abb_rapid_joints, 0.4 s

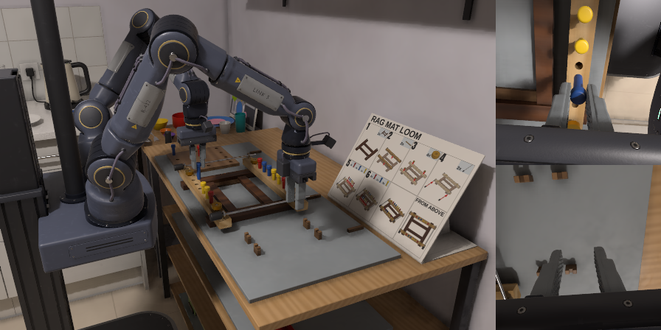R joints 16 24 -2 93 -22 58 -7, 460 -380 153, 0 0 -100, 0 -100 0, 35. L joints -12 39 36 114 -44 58 -14, 331 -6 137, -1 0 -100, -100 1 1, 17. Torso joints 514. Base. Camera -33 -1215 645, 37 85 -38, 91 -41 -1
T_ROB_R: MoveAbsJ [16.5,24.3,-1.7,92.8,-21.8,58.1,-7.3], vmax, fine, tool0;
T_ROB_R: g_MoveTo 34.6;
T_ROB_L: MoveAbsJ [-11.7,38.9,36.2,114.2,-43.7,58.1,-14.2], vmax, fine, tool0;
T_ROB_L: g_MoveTo 16.6;
Set_torso [514.2];
Set_base [0.0,0.0,0.0];

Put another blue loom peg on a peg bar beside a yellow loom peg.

T_ROB_R: MoveAbsJ [16.5,24.2,-1.7,92.7,-21.8,58.3,-7.3], vmax, fine, tool0;
T_ROB_L: MoveAbsJ [-12.8,41.6,36.1,113.3,-45.6,57.3,-11.7], vmax, fine, tool0;
T_ROB_L: g_MoveTo 12.6;
Set_base [0.1,0.0,0.0];
